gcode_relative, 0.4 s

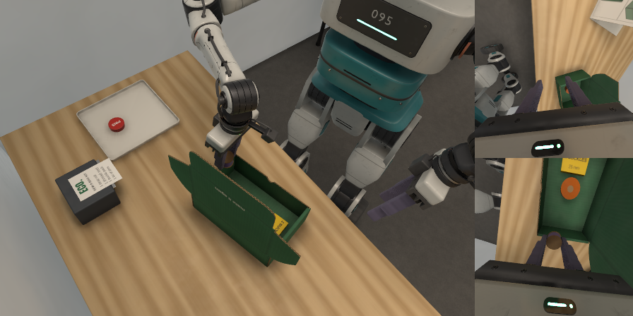R 503 -139 128, 0 -12 -99, 100 1 0, 37. L 407 227 199, 23 -31 -92, 97 0 24, 60. Base. Camera 903 188 947, -43 -31 -85, -64 77 4

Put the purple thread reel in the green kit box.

T1 G91 G1 X-3.6 Y81.5 Z-15.5 A0.0 B-0.1 C-0.8 S30.8
